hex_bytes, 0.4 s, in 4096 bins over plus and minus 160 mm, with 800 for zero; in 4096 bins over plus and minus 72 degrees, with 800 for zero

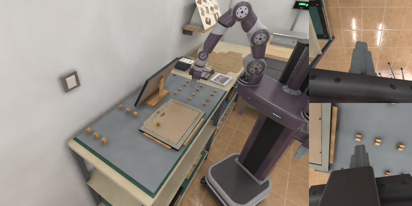R 253 639 1000, -14 99 3, 20 0 98, 0. L 556 577 420, 1 100 1, 69 0 -72, 0. Base. Camera 758, 0 62 79, 100 0 0

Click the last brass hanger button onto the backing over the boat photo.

8027EE7FF800800800FFF7EF809807800800800FFC8048047FE
